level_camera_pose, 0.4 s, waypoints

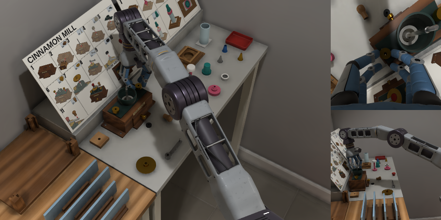R -101 1102 1099, 8 98 -19, -93 0 -38, 22, tips 18 -19 147, 18 18 147, -18 18 146, -18 -17 147. Camera 1194, 0 75 66, 100 -1 0
R475775525508598481407500462022t500500500i500500500m500500500r500500500

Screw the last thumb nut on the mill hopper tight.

R476775525503598479401500488004t500517493i500474488m500477490r500523490
